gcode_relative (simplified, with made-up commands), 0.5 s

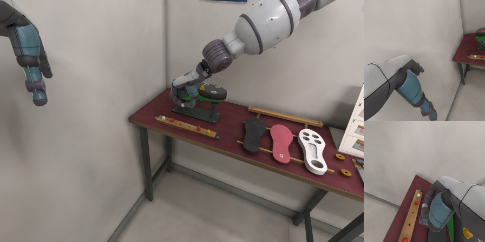R 647 -159 113, 0 -2 -100, 88 47 -1, 3, tips 24 41 133, 27 72 135, 9 55 79. L 537 269 337, 0 0 -100, -100 0 0, 119, tips 21 13 152, 30 -130 154, 6 -130 154. Base. Camera 86 195 497, 69 -43 -58, -50 -86 4

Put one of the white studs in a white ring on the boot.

T1 G91 G1 X-1.0 Y-6.5 Z20.0 A0.0 B-0.2 C16.8 S0.0
